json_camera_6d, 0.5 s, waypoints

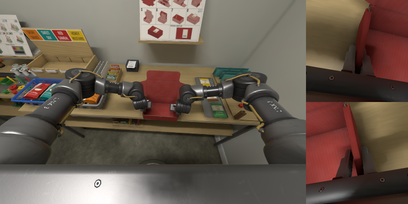R 170 53 760, 4 14 99, 99 9 -6, 20. L -59 30 776, 5 13 99, 100 7 -6, 9. Base. Head 0 54. Camera 1533, 0 -59 -81
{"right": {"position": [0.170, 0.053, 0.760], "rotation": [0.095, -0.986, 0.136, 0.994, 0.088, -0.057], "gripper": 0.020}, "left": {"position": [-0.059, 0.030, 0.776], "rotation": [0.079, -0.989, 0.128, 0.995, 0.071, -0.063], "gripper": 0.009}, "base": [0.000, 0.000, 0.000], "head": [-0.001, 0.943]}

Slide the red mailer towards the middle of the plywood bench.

{"right": {"position": [0.172, 0.054, 0.761], "rotation": [0.094, -0.986, 0.138, 0.994, 0.087, -0.059], "gripper": 0.000}, "left": {"position": [-0.061, 0.032, 0.778], "rotation": [0.088, -0.987, 0.136, 0.995, 0.080, -0.063], "gripper": 0.000}, "base": [0.000, 0.000, 0.000], "head": [-0.001, 0.943]}
